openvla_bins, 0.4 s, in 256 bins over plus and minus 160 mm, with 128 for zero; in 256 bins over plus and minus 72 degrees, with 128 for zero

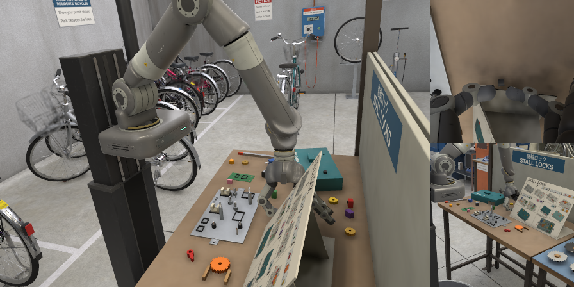R 210 217 921, 7 98 18, 96 -2 -28, 15, tips 0 -23 157, 30 122 160, 0 16 158, -30 121 160. Base. Camera 599, -10 -92 -38

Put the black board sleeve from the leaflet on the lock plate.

128 131 129 126 128 128 40 128 127 128 128 128 128 128 129 128 128 128 128 128 128 128
